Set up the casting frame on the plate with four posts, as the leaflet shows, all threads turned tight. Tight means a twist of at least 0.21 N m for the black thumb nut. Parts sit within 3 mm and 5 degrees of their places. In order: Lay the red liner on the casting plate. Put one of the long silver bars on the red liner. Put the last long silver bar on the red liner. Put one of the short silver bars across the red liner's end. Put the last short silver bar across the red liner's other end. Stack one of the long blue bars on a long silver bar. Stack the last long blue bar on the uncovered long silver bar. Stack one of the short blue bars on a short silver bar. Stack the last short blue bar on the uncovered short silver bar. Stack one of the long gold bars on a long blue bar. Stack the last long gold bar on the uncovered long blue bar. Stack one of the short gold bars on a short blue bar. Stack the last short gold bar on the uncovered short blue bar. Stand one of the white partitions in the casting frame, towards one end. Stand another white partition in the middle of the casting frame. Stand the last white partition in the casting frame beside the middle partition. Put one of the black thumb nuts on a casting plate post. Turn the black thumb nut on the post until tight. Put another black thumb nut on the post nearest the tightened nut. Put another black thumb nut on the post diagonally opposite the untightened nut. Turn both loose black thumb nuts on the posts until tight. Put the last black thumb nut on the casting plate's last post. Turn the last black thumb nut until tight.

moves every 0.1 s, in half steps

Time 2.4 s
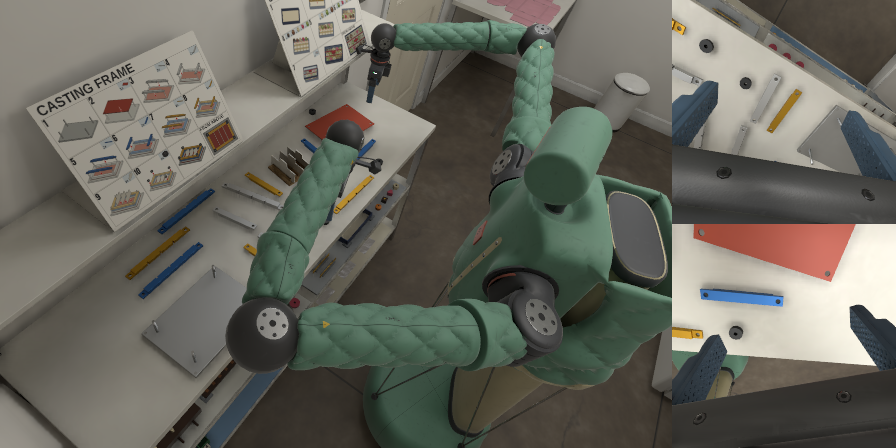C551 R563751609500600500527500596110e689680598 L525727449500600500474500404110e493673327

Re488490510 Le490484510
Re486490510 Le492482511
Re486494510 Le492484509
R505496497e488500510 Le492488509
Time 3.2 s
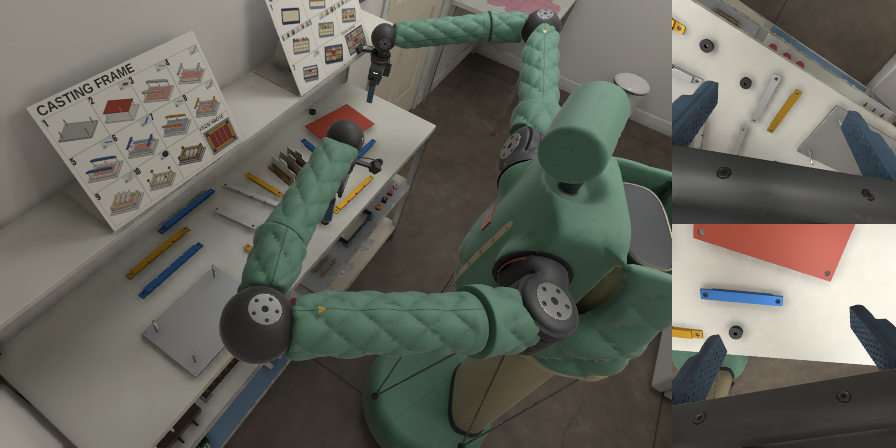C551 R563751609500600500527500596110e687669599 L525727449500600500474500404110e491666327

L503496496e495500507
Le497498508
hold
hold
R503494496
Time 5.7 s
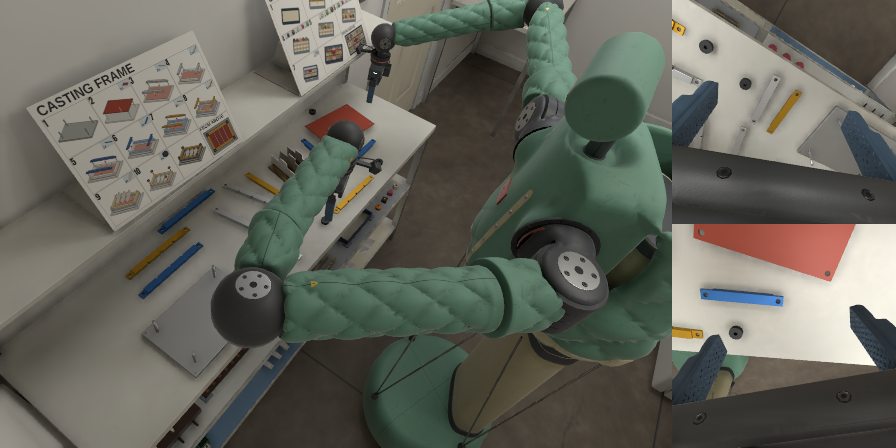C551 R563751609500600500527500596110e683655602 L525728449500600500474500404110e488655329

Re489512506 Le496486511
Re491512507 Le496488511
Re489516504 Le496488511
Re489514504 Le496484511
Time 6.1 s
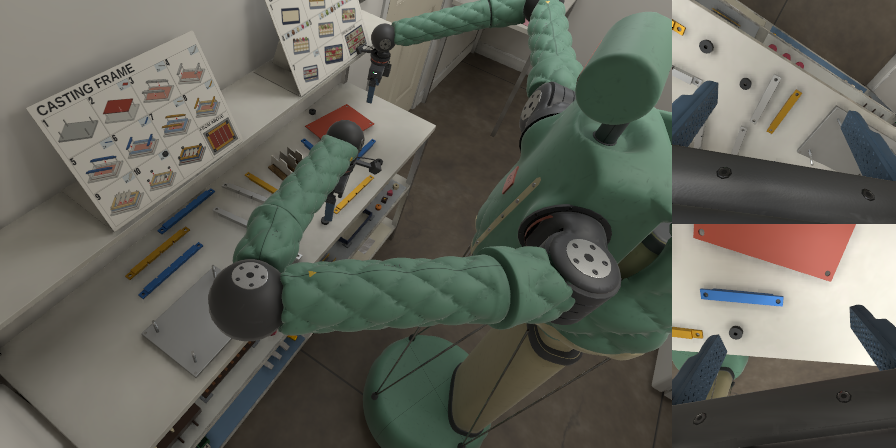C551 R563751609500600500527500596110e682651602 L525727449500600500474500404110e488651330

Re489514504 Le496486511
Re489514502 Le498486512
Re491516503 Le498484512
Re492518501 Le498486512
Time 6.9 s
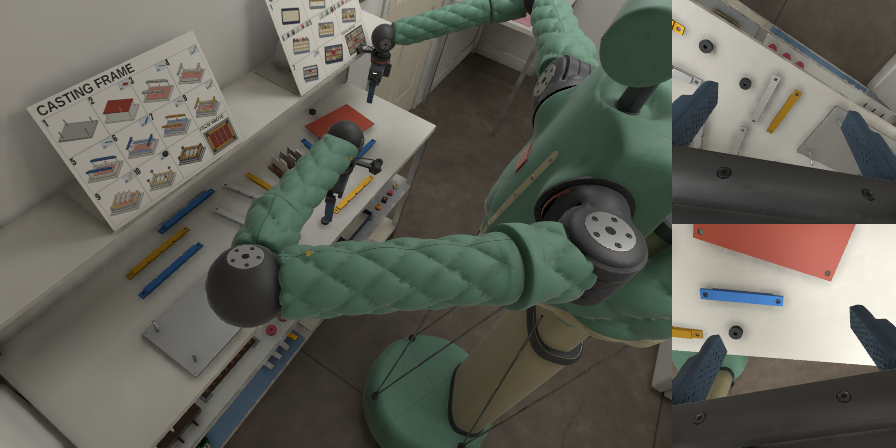C551 R563751608500600500527500596110e680646603 L525728449500600500474500404110e487644331

Re492520499 L502494498e498494510
Le498496510
hold
hold
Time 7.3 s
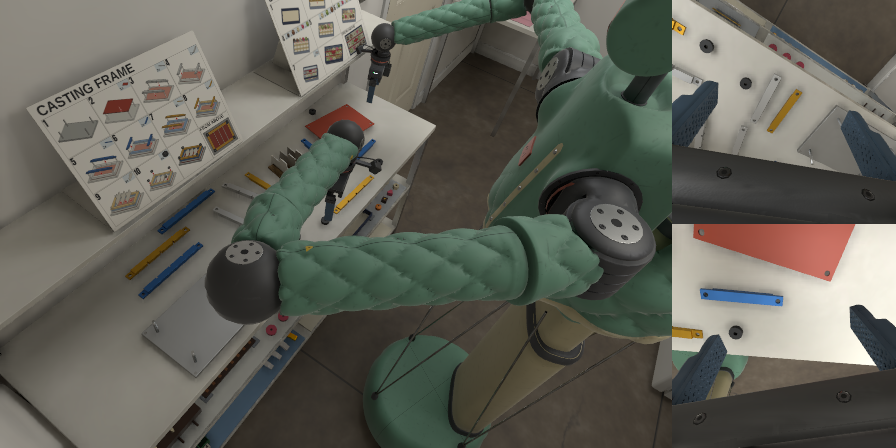C551 R563751609500600500527500596110e680645603 L525727449500600500474500404110e487642332

hold
hold
L501496496
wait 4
L506498499502500498500
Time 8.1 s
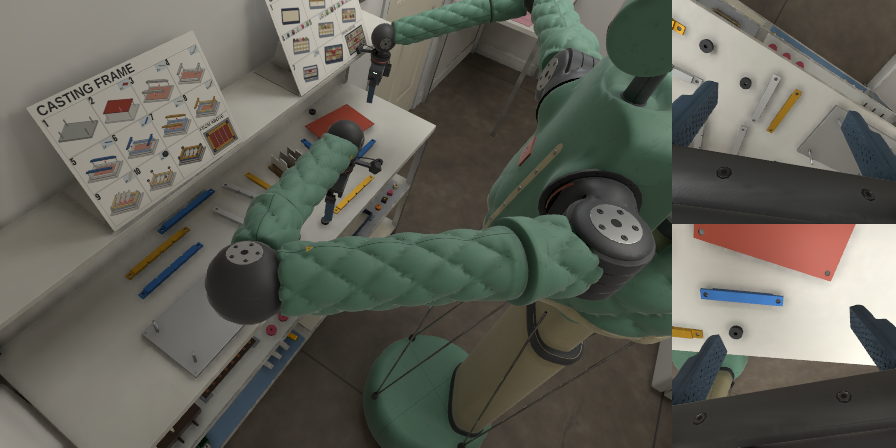C551 R563751609500600500527500596110e680645603 L525727449500600500474500404110e487642332

L512500500503498496500
L518502501503496492500
L524504504506496489500
L529504507506494487500
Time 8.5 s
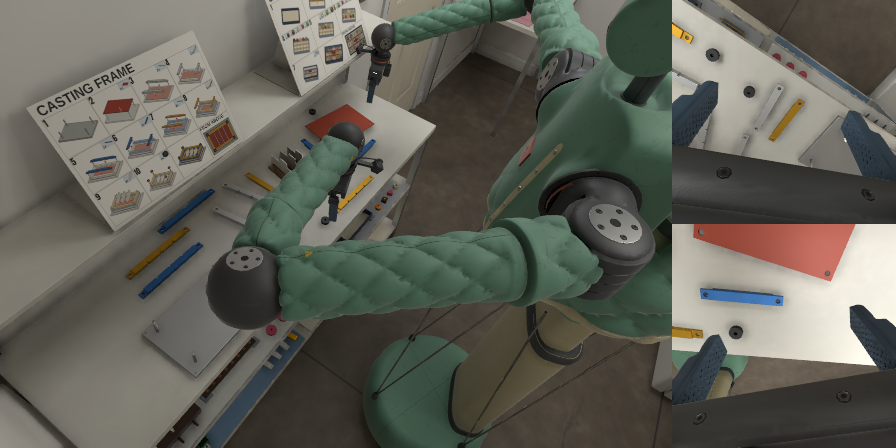C551 R563751609500600500527500596110e680645603 L528728450506600503476504403110e488645331

L533504508507494485500
L541506509509492483500
L543506511510490479500e504534499
L549504513510490475500
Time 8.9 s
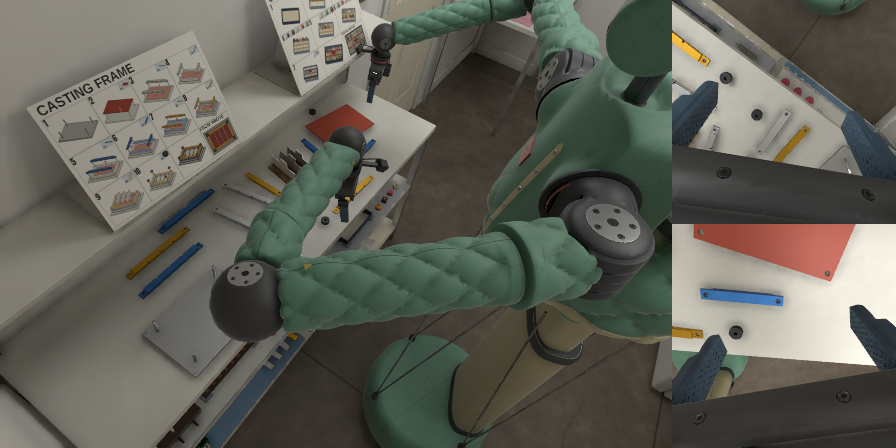C551 R563751609500600500527500596110e680645603 L536730452518598509483512402110e489652329

L550500515513488474500
L556500516513486472500
L556496518511484470500
L556492518512482468500
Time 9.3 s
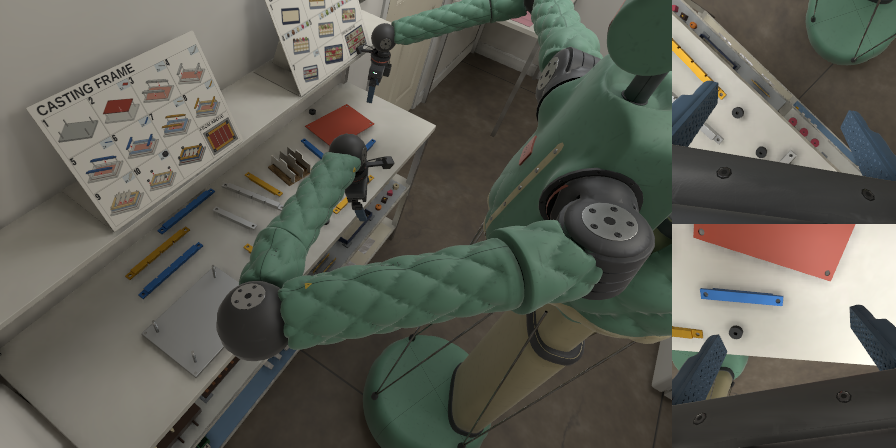C551 R563751609500600500527500596110e680645603 L548730457537591520497523403110e491662326

L557488520514480466500
L557484520512478464500
L553480521513478462500
L549476521513476460500
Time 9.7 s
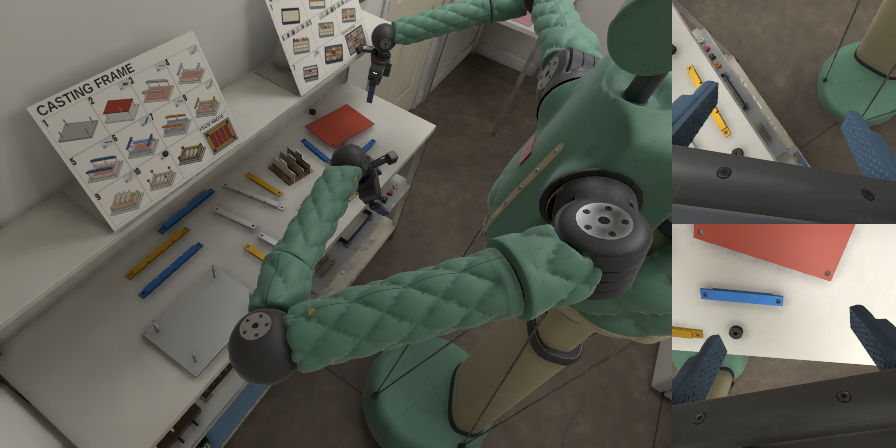C551 R563751609500600500527500596110e680645603 L559727462555576535519529406110e495675321

L545472520511474457500
L541466521512474455500
L533464522512472455500e532562477
L525464519510470455500
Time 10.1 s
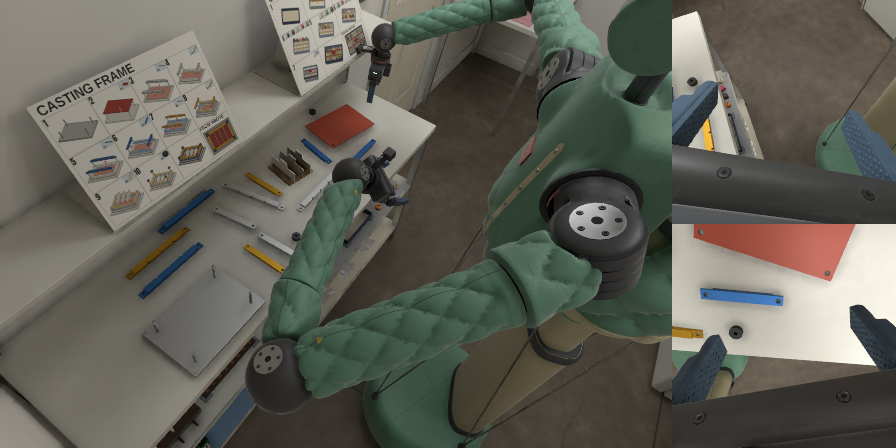C551 R563751609500600500527500596110e680645603 L567722466566555550543527414110e502688315

L515462517508470453500
L507464516506470452500
L498464514507466450500
L490466510507466450500
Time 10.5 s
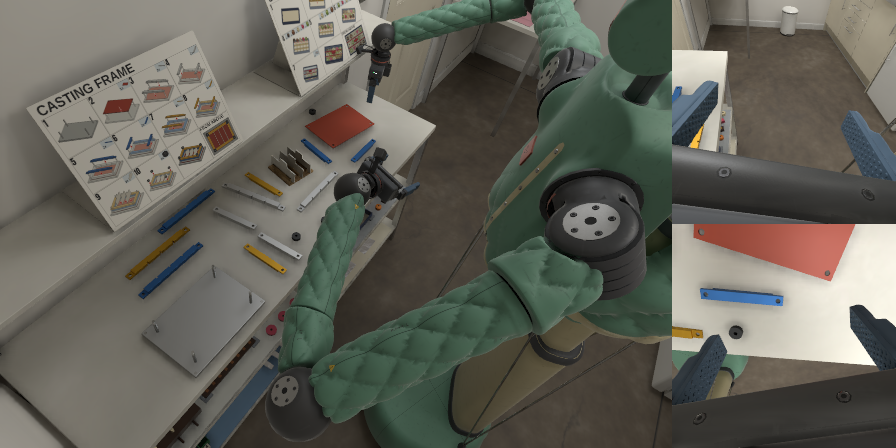C551 R563751609500600500527500596110e680645603 L569713471566525571571508430110e511701308

L483470507505466450500
L475476504502466452500
L468482498501466449500
L460488495501466449500
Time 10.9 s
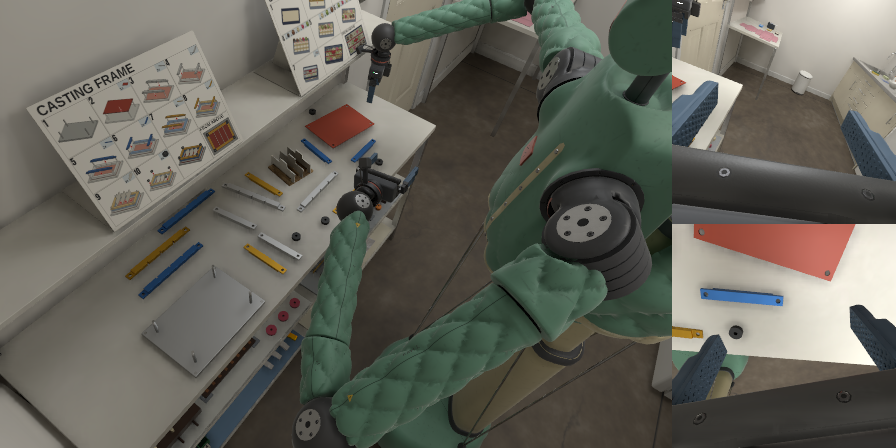C551 R563751609500600500527500596110e680645602 L563708472551502586584479450110e523713299

L457494490498466451500
L456502486498466453500e554540471
L452510484498468455500e556538471
L449518477496468453500e560538470
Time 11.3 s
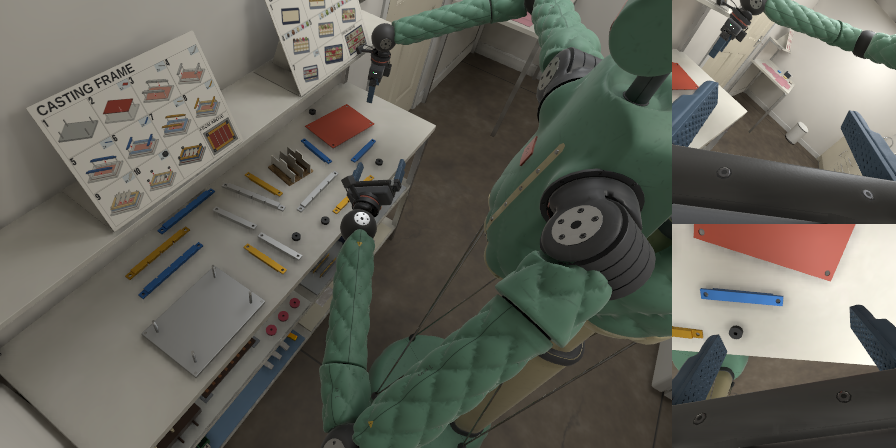C551 R563751609500600500527500596110e680646603 L555708471530491595582451469110e535721291

L450524473496468455500
L453532469496468455500
L455534468495470459500
L458540464493470458500
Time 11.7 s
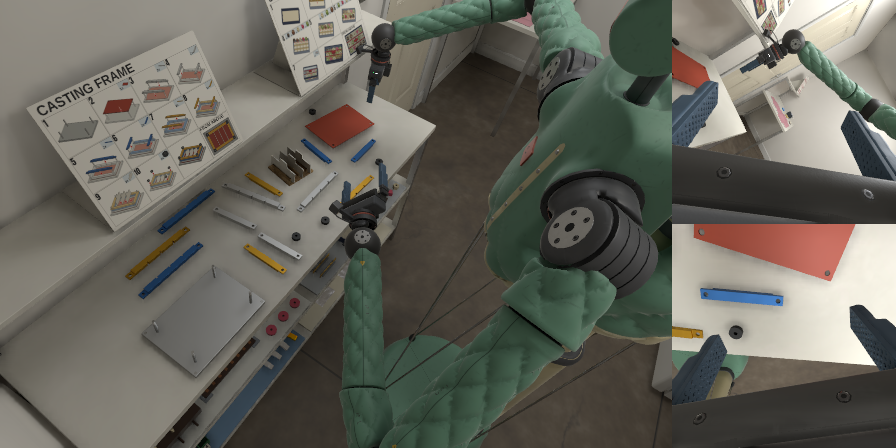C551 R563750609500600500527500596110e680646603 L542716464501489599563423491110e549728283

L460544461493472460500
L466546460492474462500e549516476
L471548458492474464500e547516478
L475548457494476466500e542512479
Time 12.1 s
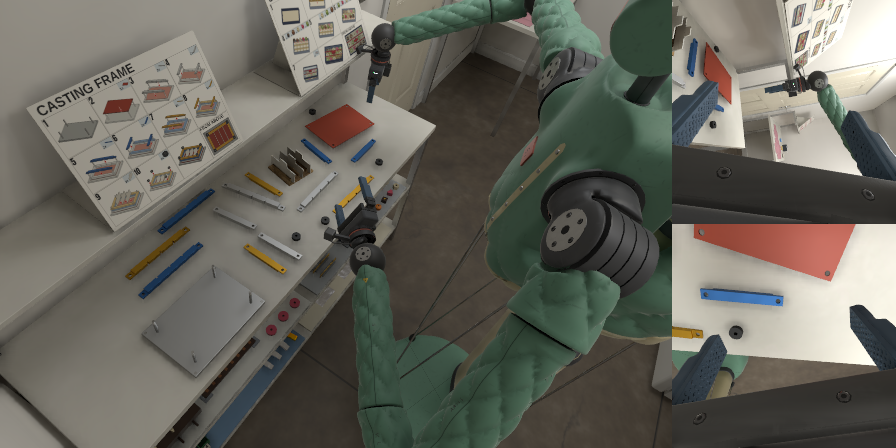C551 R563751609500600500527500596110e680646602 L534726456479499598538408507110e560730277

L479546458493478468500e538508480
L483548458493480470500e536506482
L487546459492480474500e531504485
L491542460492482476500e527504486
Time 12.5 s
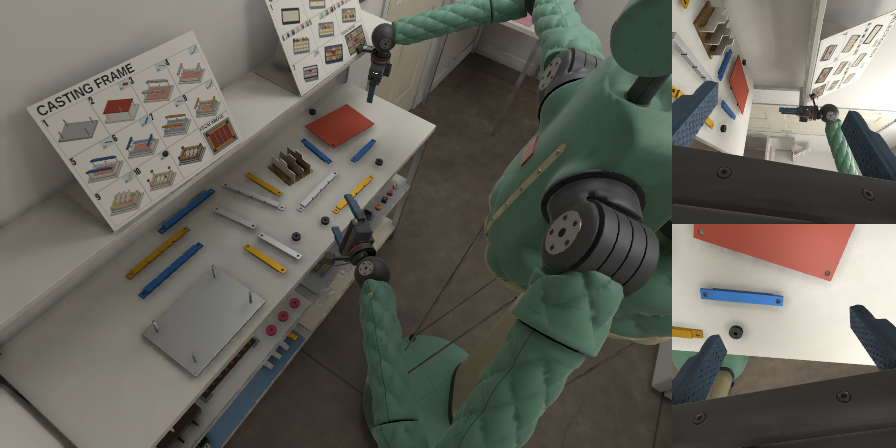C551 R563751609500600500527500596110e680646602 L530737447465510593514402516110e569731271

L494538462494484477500e524502488
L496536467494486479500e522502490
L497532469495488483500e517500493
L501528474495490485500e513500494
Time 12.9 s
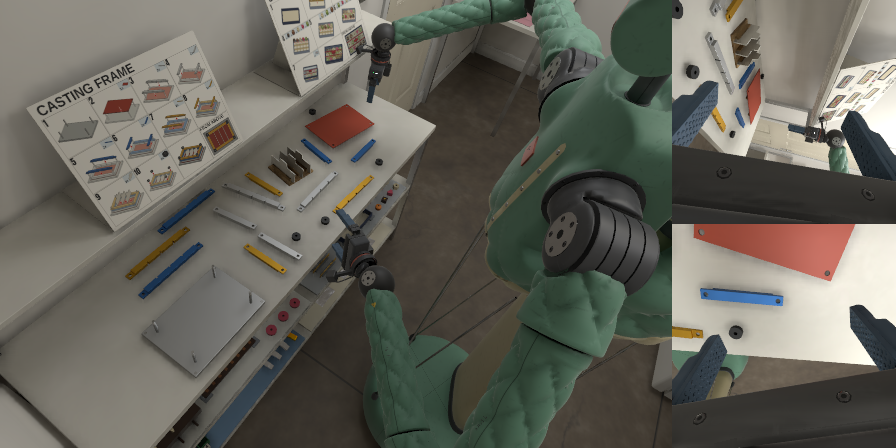C551 R563750609500600500527500596110e680646602 L529745440458520588497402521110e576731268

L500522476496492487500e509502495
L501518480495492491500e507502497
L501512484497494493500
L502508488499496496500
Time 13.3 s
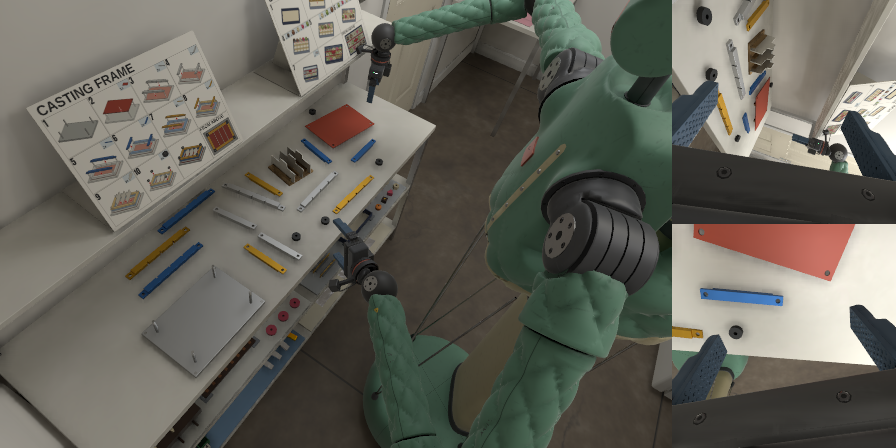C551 R563750609500600500527500596110e680646602 L528750436455527585488404524110e579731266

L501504492500498498500
hold
hold
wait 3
L503496496
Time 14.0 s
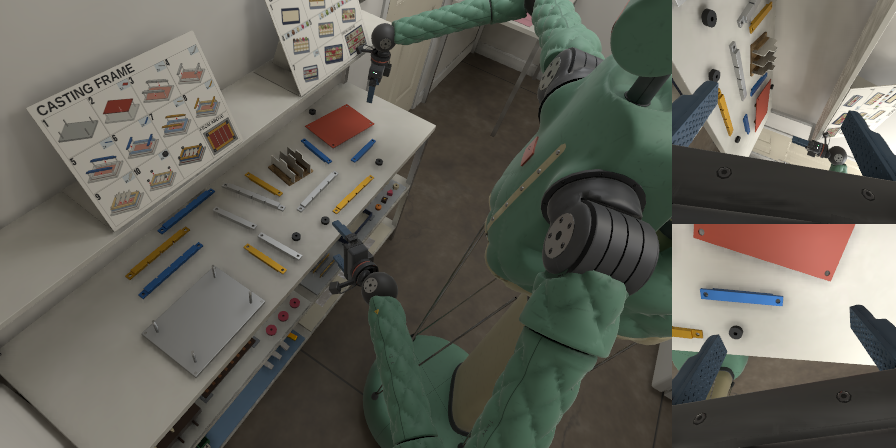C551 R563751609500600500527500596110e680646602 L528750436455527585487404523110e580731265

L505494495
L503496496
hold
hold
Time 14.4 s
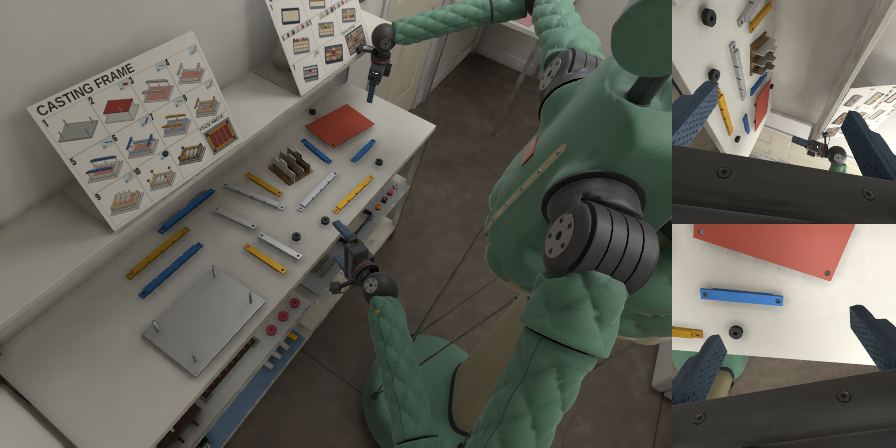C551 R563750609500600500527500596110e680646602 L529750436455527585487404523110e580731265

B500499498
B502493491
B505483480
B508473467
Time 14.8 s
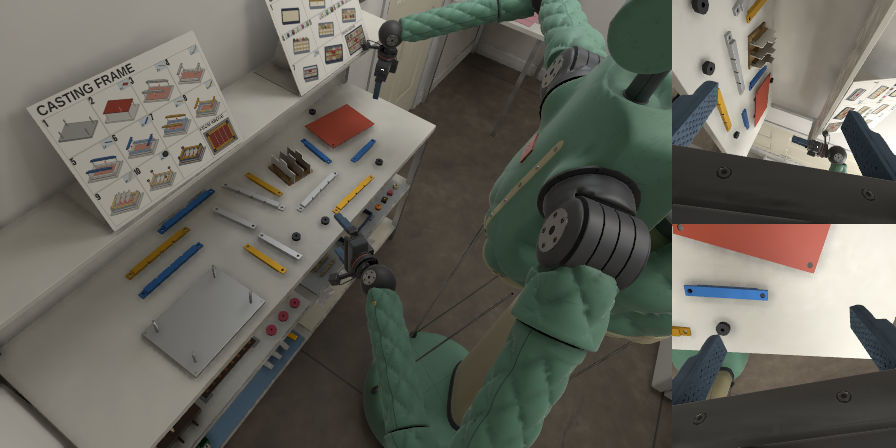C551 R571749616500600500531500595110e686647605 L530750445458526587488404523110e575731272

L503498507498500500500 B510465457
L505498509 B511459450
B512455444
B511456445
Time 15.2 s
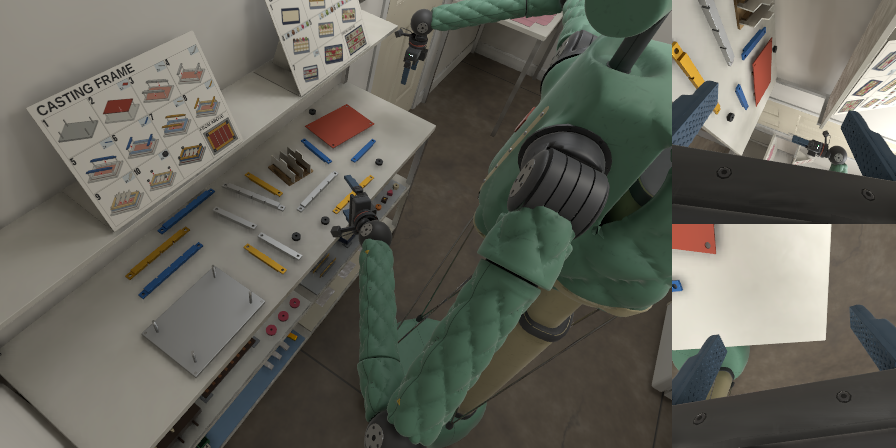C551 R600751643500600499543501590110e714647616 L536750479470528591491404526110e556731302

B511457446
B510463454
B508470462
B505480475
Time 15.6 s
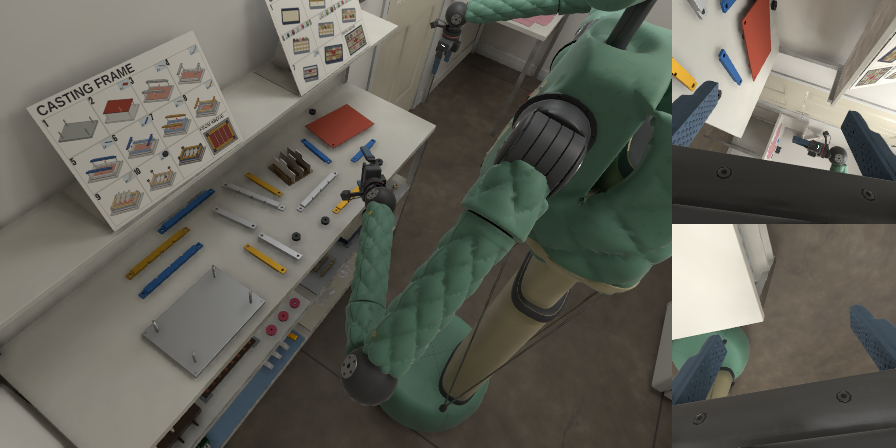C551 R638751666500600500556501583110e744645622 L550750513484528595495404527110e544730332

B503490487
hold
hold
hold
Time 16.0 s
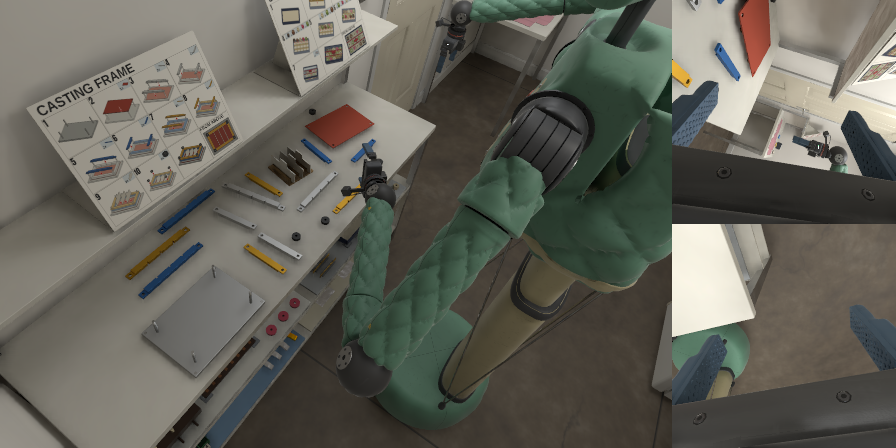C551 R640750667500600500557500582110e749646623 L550750515486527595495404527110e542730337

hold
hold
hold
hold
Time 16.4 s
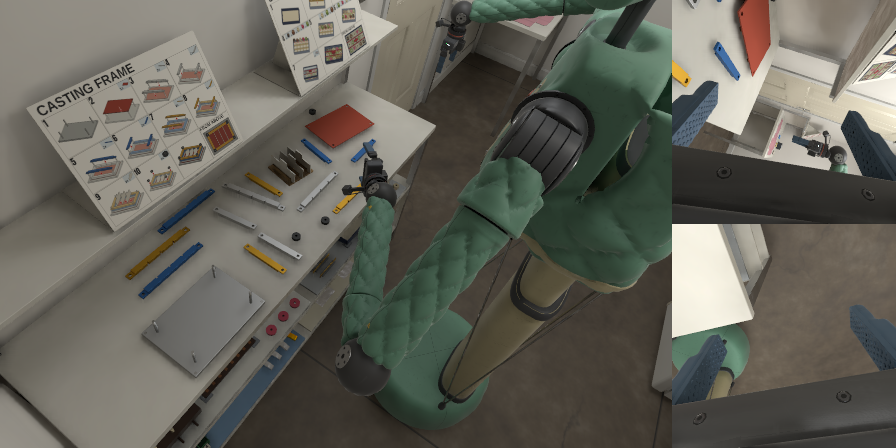C551 R641751668500600500557501582110e749646623 L551750516486528595495404527110e541731339

hold
hold
hold
Le513514506
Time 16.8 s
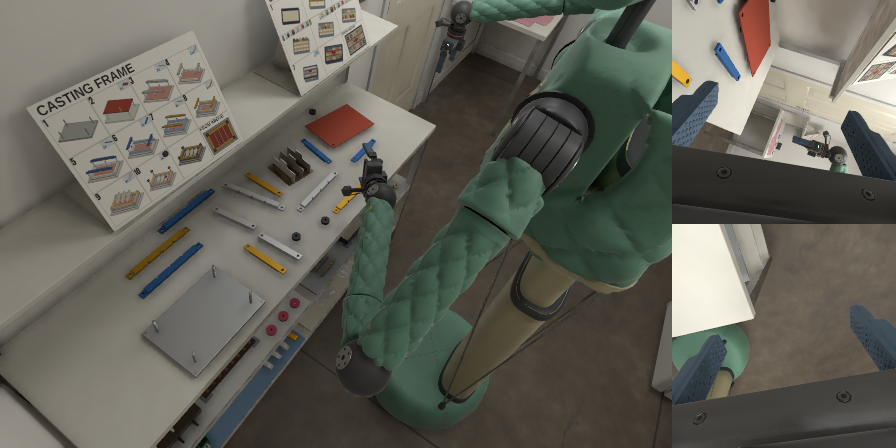C551 R640750667500600500557500582110e749646623 L551750515486527595495404527110e542731338

R502498498 Le534528504
Le546532504
L502496498e550534503
Le552532505
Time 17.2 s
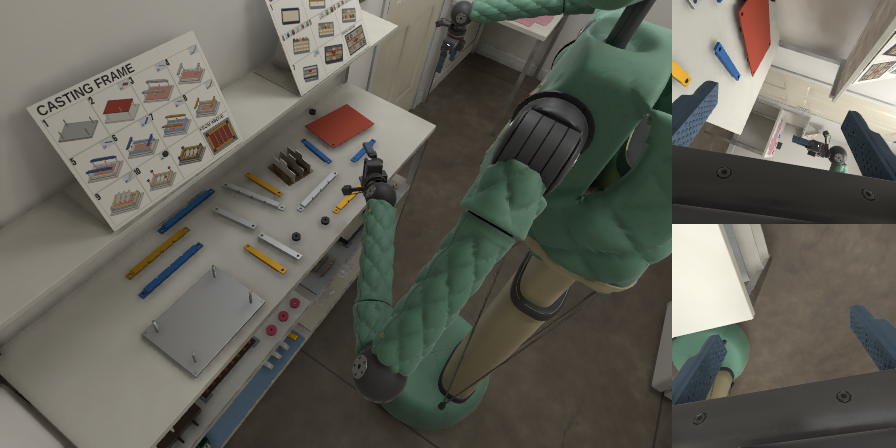C551 R641751667500600500557500582110e749646623 L551750516486528595495404527110e551736337

Le552532507
Le554532507
Le547530510
hold
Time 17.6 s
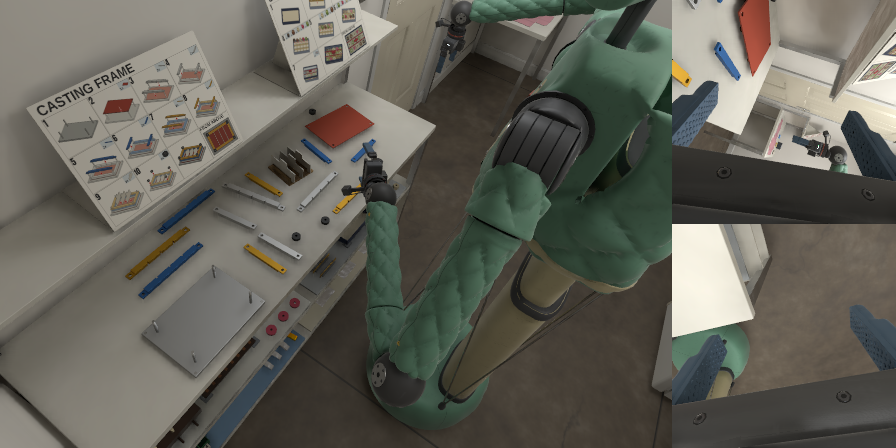C551 R641751667500600500557500582110e749646623 L551750516486528595495404527110e562742337

hold
hold
R491504494500496500497 L497504506496500497497
R479512490500488500487 L493512517491500492489
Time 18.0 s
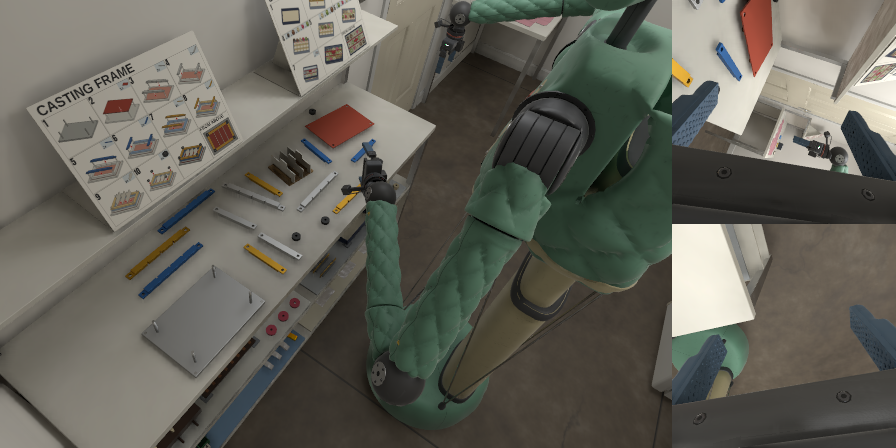C551 R639752667500600500555500583109e748648623 L550751517486530595494404529110e562743338

R462524483500478502500 L484524536486498485500
R445538478500470502482 L475538550479498478483e450518577
R426552471500460502500 L468550568471496471500
R412562467502452502485 L464558581463494465486
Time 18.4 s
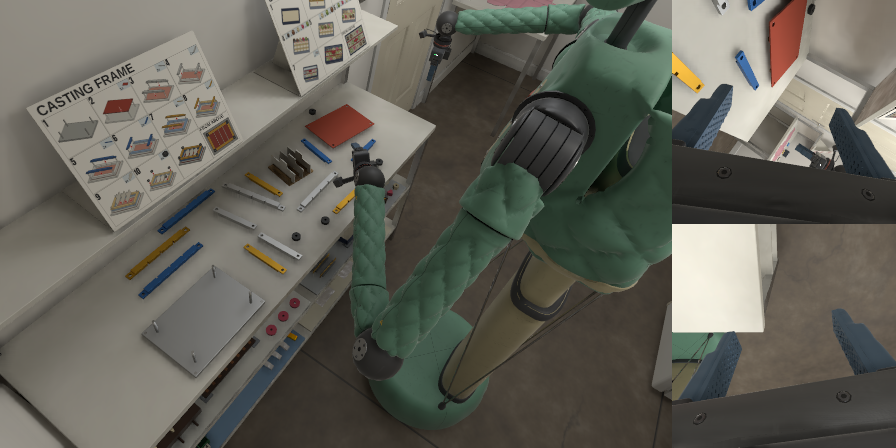C551 R626761662499600499532502595071e742666623 L544760530491548587476414545076e553746353

R401568461501446504500 L460562590460492463500
R399570460501444504489 L458564590458490464488
R401566462501446504500 L461562587457488466500e459516655
R397566460501444504492 L461558587455486466491e467512665
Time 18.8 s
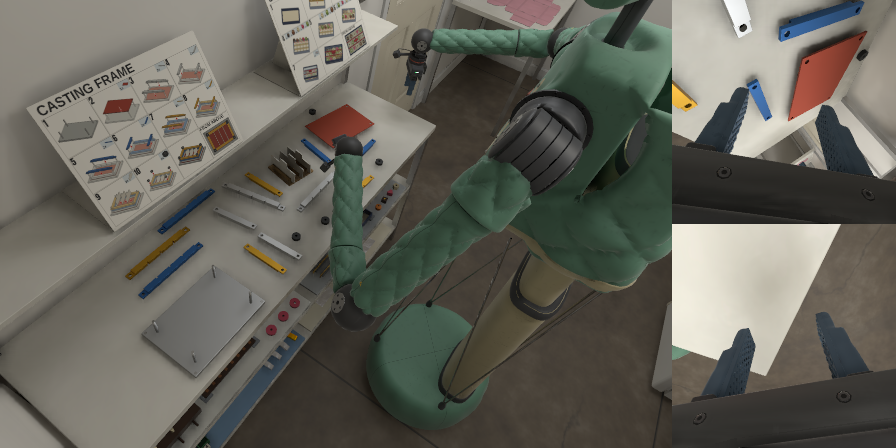C551 R607775656497600498497502600055e727690622 L536773548499571571454437563061e541751383

R395564459501442504500 L460558588455486468500e470502671
R395558463503444505495 L458554588454486474493e474490672
R390550467503444505500 L456552592453484478500
R395540472502448502500 L454546591454484484496
